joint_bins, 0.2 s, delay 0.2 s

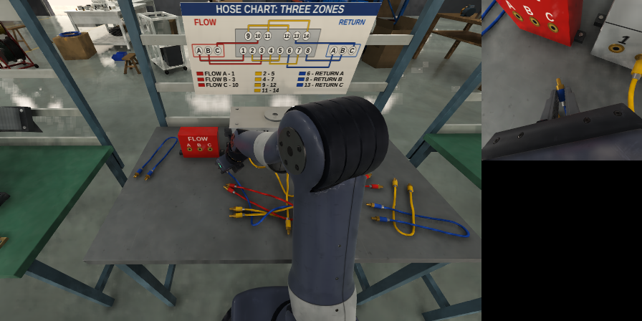R joints -19 29 92 19 33 -35, 542 212 45, 36 32 -88, 65 -76 0, 15. Torso joints 405. Base. Head 0 44. Camera 24 154 585, 72 0 -69, 0 -100 0

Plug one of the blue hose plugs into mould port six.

118 112 118 111 142 161 0 128 128 128 128 128 128
